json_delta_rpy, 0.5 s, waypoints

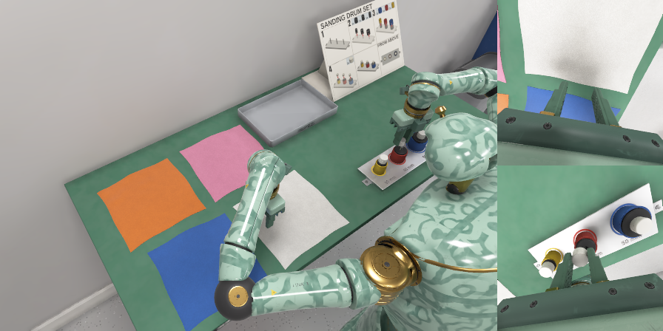R 427 -210 101, 0 0 -100, -26 -97 0, 25. L 459 315 82, 0 -1 -100, -100 0 0, 42. Base. Camera 27 675 958, 53 -38 -76, -58 -82 0

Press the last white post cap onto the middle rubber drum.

{"right": {"position": {"x": -7.7, "y": -9.0, "z": -8.8}, "rotation": {"roll": -0.1, "pitch": 0.1, "yaw": 0.0}, "grip": 0.00}, "left": {"position": {"x": -0.2, "y": -0.1, "z": 0.3}, "rotation": {"roll": -0.1, "pitch": 0.1, "yaw": 0.4}}, "base": {"forward": 0.0, "left": -0.4, "turn_left": 0.0}}
